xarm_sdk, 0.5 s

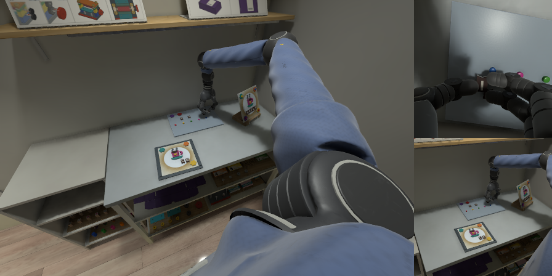R 830 -695 856, 0 0 -100, 23 97 0, 10, tips 0 -18 159, 15 14 161, -15 15 161. Camera 118 -64 1493, 54 -48 -69, -66 -75 0
arm.set_servo_cartesian([830.0, -695.4, 855.5, -179.9, 0.0, 166.4])
arm.set_gripper_position(58)
arm.move_thumb(0.0, -18.4, 159.3)
arm.move_index(15.2, 14.5, 160.7)
arm.move_middle(-15.2, 14.6, 160.5)

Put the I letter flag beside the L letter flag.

arm.set_servo_cartesian([770.0, -582.1, 856.4, -179.8, -0.5, 164.3])
arm.set_gripper_position(0)
arm.move_thumb(0.0, -16.4, 158.2)
arm.move_index(15.2, 12.5, 159.7)
arm.move_middle(-15.2, 12.5, 159.5)
